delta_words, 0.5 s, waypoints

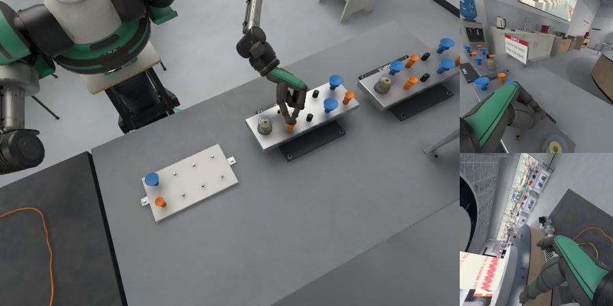R -660 172 98, 24 -10 -96, -91 32 -26, 96, tips 15 -12 123, 21 106 124, 4 106 125, -13 107 122, -28 104 102. L 123 562 373, 0 69 -72, -100 5 5, 0, tips 23 -40 124, 17 -50 125, 6 -43 66, -9 -40 59, -21 -40 54. Base. Camera 665, -7 90 44, 100 8 0

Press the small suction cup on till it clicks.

R right 5 near 4 tipaway 0 L left 6 up 17 near 1 tipaway 2 tipleft 1t493496497i501502498m500499500r499499499l499500499 B500500500
